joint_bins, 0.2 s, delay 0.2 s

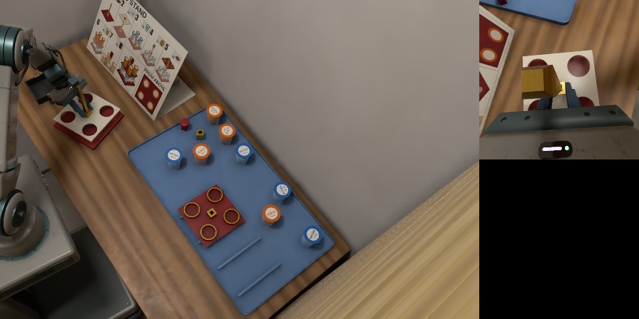R joints -51 44 10 106 -41 55 -28, 377 330 65, 24 -44 -87, -88 -48 0, 24. Torso joints 542. Base. Camera 262 -564 1330, 33 34 -88, 84 -52 12

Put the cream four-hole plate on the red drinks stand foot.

127 128 128 129 127 127 129 134 128 128 128 128
